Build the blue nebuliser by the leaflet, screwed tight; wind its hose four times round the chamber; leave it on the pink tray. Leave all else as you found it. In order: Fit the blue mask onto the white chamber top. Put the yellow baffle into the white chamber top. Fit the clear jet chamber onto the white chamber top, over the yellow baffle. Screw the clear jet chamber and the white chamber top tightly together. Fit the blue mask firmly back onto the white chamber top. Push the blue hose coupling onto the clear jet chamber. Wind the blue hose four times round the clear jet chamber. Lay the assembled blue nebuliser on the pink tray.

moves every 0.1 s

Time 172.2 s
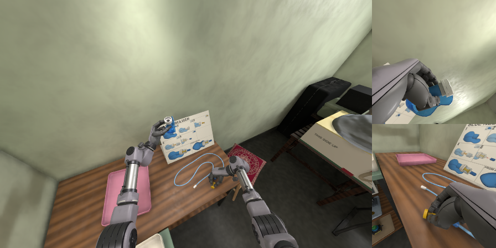C544 R547711327475587457413500550005t515535624i521554626m505557625r489540561l473538555e575643263 L476621375585463538541501409022t509475624i522439624m505438624r488456556l472460551e451628254 E487544

hold
R500499500r500501497l500501498
R504486502
R508469505502499500500
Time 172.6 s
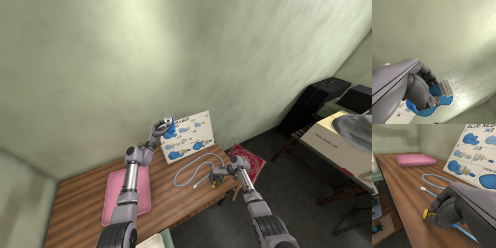C544 R547707328475587457413500550005t515535624i521554626m505557625r488541557l473539553e576643262 L476621375585463538541501409022t509475624i522439624m505438624r488456556l472460551e451628254 E487544

R506458512506497501500t502510497r500501498l500501498
R497455517510494502500t502511496m500496498
R485453525515491502500t502513496i499492497m500495498r500501499
R477452530519489502500t502514495i499491496m500494497l500501499
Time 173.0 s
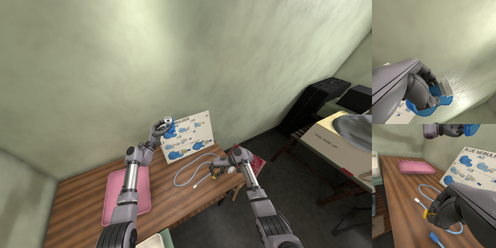C544 R545689336477593470409491541005t515535624i521554626m505557625r488542556l472539551e579643262 L476621375585463538541501409022t509475624i522439624m505438624r488456556l472460551e451628254 E487544

R472451533522489502500t502512496i499492497m500495498
R471450533523488501500t502509497i499493497m500496498
R470449532524488501500
R471449531525488501500
